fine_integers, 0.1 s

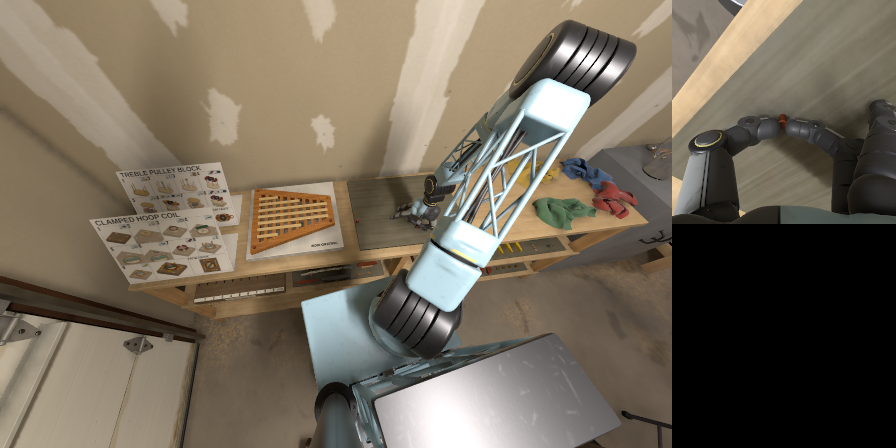R 450 -339 31, 0 1 -100, 79 62 0, 5, tips 0 -17 158, 30 114 166, 0 12 160, -30 113 167. Base. Head -16 57. Camera 7 184 930, 52 -15 -84, -27 -96 0
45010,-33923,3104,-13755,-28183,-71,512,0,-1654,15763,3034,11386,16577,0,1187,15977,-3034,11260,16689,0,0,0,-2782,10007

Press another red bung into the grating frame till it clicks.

45015,-33934,3488,-13730,-28190,-91,15,0,-1315,15578,3034,10588,17077,0,677,15757,-3034,10493,17196,0,0,0,-2775,10007
